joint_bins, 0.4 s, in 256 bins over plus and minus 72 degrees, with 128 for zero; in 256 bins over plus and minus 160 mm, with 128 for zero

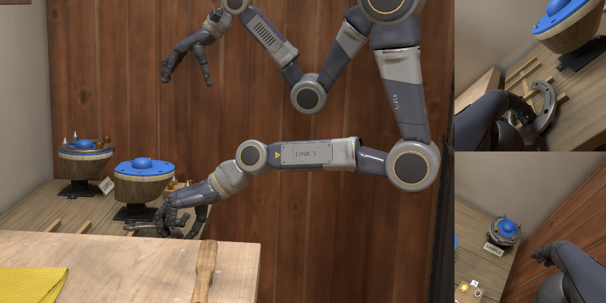R joints 16 39 -16 99 11 -97 7, 562 -216 297, 4 4 -100, 100 -2 4, 96, tips 15 -12 123, 21 106 124, 4 106 125, -13 107 122, -28 104 102. L joints -14 -7 4 89 -20 -34 28, 478 169 21, 23 2 -97, -97 -9 -23, 31, tips 15 -28 124, 23 -73 125, 6 -73 125, -10 -40 66, -21 -39 59. Torso joints 716. Base. Camera 142 1397 501, 18 -96 -23, -98 -19 2

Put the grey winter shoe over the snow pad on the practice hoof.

128 128 128 128 128 128 128 255 128 128 128 128 128 128 128 128 128 128 128 128 128 128 128 128 128 128 128 128 128 128 39 129 117 125 128 134 127 128 134 126 128 128 126 128 128 126 128 128 128 128
